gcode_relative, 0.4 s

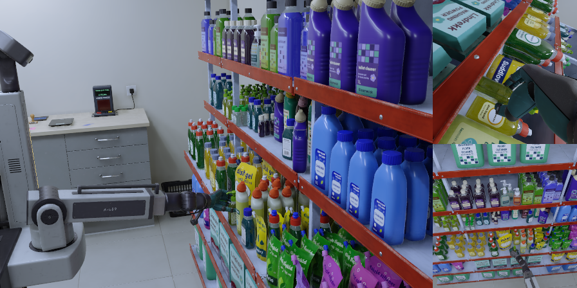R 753 143 75, 91 -24 -34, 26 97 0, 34, tips 15 22 122, 21 71 123, 4 71 123, -13 65 120, -28 67 108. Base. Camera 313 -1483 832, 21 94 -27, 97 -23 -4

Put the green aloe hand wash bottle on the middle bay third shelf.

G91 G1 X0.0 Y0.0 Z0.0 A0.0 B0.0 C0.0 S36.7
M100 (thumb) 1.2 -13.7 3.1
M100 (index) 0.1 11.0 0.9
M100 (middle) -0.1 5.2 1.0
M100 (ring) -0.1 1.4 0.1
M100 (little) -0.1 1.4 0.0
